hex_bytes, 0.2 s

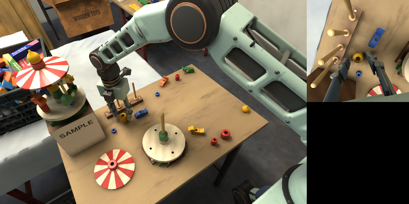R -174 610 486, 0 100 0, 95 0 -30, 52. Base. Camera 656, -5 75 66, 100 7 0

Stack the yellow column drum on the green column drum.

8027FD82D800800800D6D800800800
